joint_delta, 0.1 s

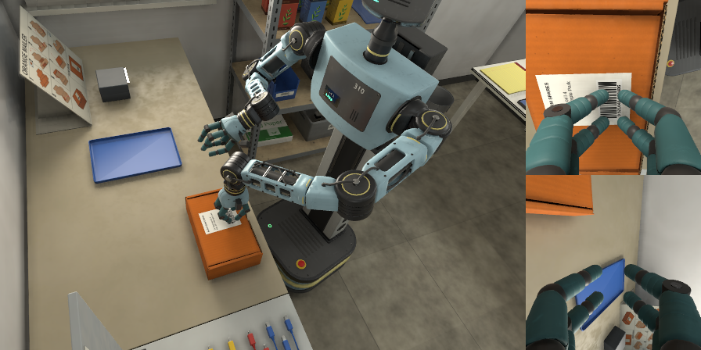R joints 8 37 -39 138 -16 -92 62, 458 -195 946, 79 -21 -57, 55 -15 82, 24, tips 18 -20 131, 19 20 131, -19 20 131, -19 -20 131. L joints 80 10 -100 74 84 -76 50, 493 4 847, 1 0 -100, -96 26 -1, 9, tips 18 13 131, 19 -13 131, -19 -13 131, -19 13 132. Torso joints 706. Base. Camera 862 459 1794, -45 -43 -78, -80 59 13

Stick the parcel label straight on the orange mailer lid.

R501499499497499500500499t501500500i500500500m500500500r500500500 L482496494487492512495501t500500500i500500500m500501500r500499499 B500500500
